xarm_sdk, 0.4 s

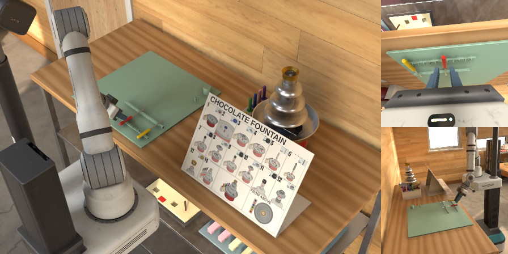R 380 357 60, 58 1 -81, 0 100 1, 26. Base. Camera -453 -906 1384, 50 53 -68, 71 -71 -3
arm.set_servo_cartesian([379.8, 357.5, 60.5, 179.6, 35.7, 179.8])
arm.set_gripper_position(197)
base.move(0.0, 0.0, 0.0)

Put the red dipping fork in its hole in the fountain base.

arm.set_servo_cartesian([379.7, 358.2, 58.2, 179.9, 35.3, 180.3])
